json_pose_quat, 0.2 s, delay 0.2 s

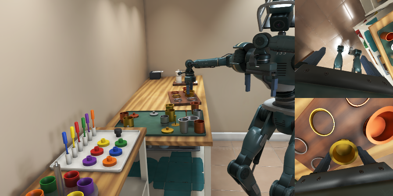R 86 -665 57, 1 -1 -100, -83 -56 -1, 80. L 391 143 252, 0 0 -100, 0 -100 0, 110. Base. Camera 1340 806 536, -50 -83 -26, -85 53 -7
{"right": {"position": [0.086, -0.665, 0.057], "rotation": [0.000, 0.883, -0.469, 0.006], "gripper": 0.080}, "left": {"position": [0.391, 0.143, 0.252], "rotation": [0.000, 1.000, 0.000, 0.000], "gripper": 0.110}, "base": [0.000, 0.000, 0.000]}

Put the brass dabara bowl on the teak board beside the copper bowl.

{"right": {"gripper": 0.095}}
